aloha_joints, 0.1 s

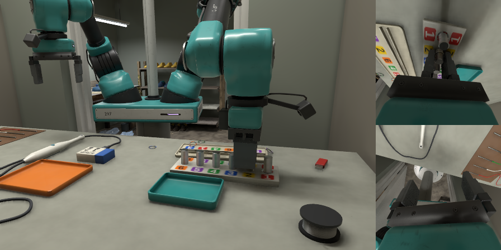R joints -22 34 112 -26 46 24, 566 -100 172, 0 0 -100, 31 -95 0, 94. L joints 8 58 65 -24 57 86, 771 393 34, 0 0 -100, 99 -17 0, 19. Camera 1236 352 217, -96 -14 -25, -14 99 -2
[0.135, 1.008, 1.128, -0.417, 0.999, 1.495, 0.20, -0.388, 0.585, 1.949, -0.458, 0.798, 0.426, 1.00]

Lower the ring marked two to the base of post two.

[0.139, 1.016, 1.130, -0.420, 0.988, 1.498, 0.14, -0.388, 0.585, 1.948, -0.458, 0.798, 0.426, 1.00]
